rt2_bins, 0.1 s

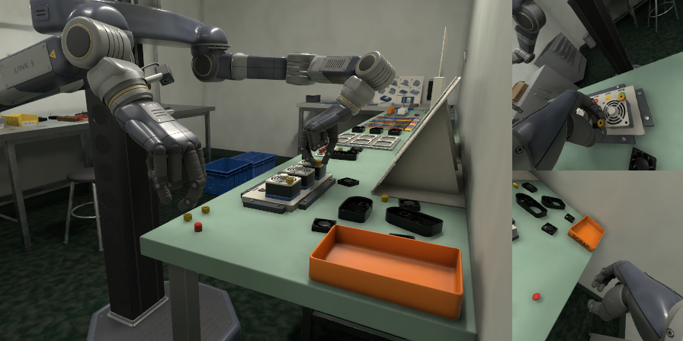R 449 -417 98, 0 1 -100, 100 -1 0, 23, tips 15 28 125, 23 66 126, 6 66 125, -10 40 66, -21 39 59. L 514 31 70, 0 0 -100, 92 40 0, 14, tips 15 -33 125, 25 -62 126, 6 -61 125, -10 -43 56, -22 -42 51. Base. Camera 775 -791 267, -45 85 -26, 88 47 0

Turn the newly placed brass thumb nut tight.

0 128 128 128 128 128 128 194 128 128 128 128 128 128 128 128 128 128 128 128 128 128 128 128 128 127 129 128 171 216 128 128 128 128 128 128 128 127 128 128 128 128 128 129 129 128 128 128
